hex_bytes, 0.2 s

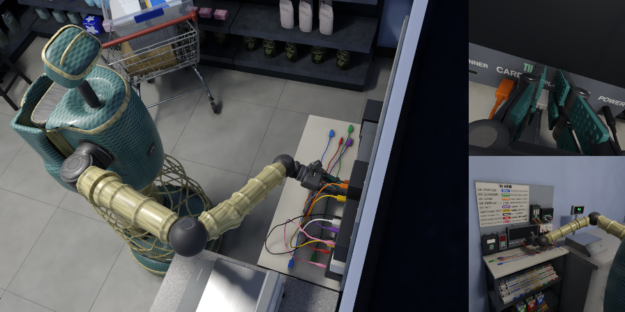R 183 1404 728, 89 31 -34, -36 -1 -93, 15. Base. Camera 1503, -13 83 54, 99 15 0

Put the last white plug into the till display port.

7FC8068058037ED802C66800800800
